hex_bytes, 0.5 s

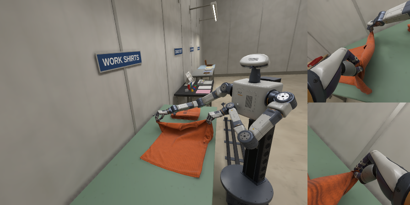R -43 667 1339, -65 75 -12, -74 -66 -13, 0, tips 15 32 123, 21 45 124, 3 43 124, -12 47 121, -28 87 110. L 429 639 1138, -37 91 18, 93 38 0, 0, tips 14 -41 125, 22 -51 126, 5 -51 126, -12 -47 122, -27 -49 109. Base. Camera 795, -4 33 94, 99 11 0

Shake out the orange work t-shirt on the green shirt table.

7C068C80B878791881FFF80080080080080080080080080080080080080080080085E9698E67578BE9B6FFF800800800800800800800800800800800800800800800800800800
